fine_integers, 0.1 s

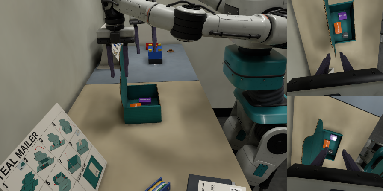R 480 -86 1067, -3 10 -99, -98 -20 1, 62. L 573 141 1042, 0 0 -100, -100 -6 0, 40. Base. Camera 424 1029 1358, 7 -91 -42, -100 -5 -5
48018,-8569,106668,-23883,19452,1273,6234,57345,14085,104193,-22842,21536,-23,4006,0,0,0

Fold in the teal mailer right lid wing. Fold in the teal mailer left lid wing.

52870,-12017,105981,-23533,20417,733,6234,57389,14098,104155,-22843,21534,-12,4006,-1,3,2
